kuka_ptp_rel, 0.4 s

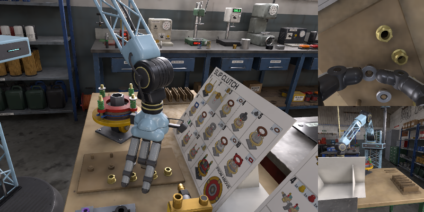R joints -12 62 -24 84 33 41 68, 823 -33 865, 0 1 -100, -5 -100 -1, 18, tips 0 -24 158, 30 116 165, 0 17 160, -30 114 166. Torso joints 622. Base. Camera 991 -570 1308, -24 88 -41, 96 28 4

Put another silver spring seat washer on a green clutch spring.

PTP_REL {A1 -1.37, A2 -5.19, A3 -1.71, A4 2.14, A5 -1.74, A6 3.18, A7 1.02}
GRIP(3.3)
SET_index({index_x 0.0, index_y -3.7, index_z 2.2})
SET_middle({middle_x 0.0, middle_y -1.4, middle_z -0.5})
SET_ring({ring_x 0.0, ring_y -8.5, ring_z 4.8})
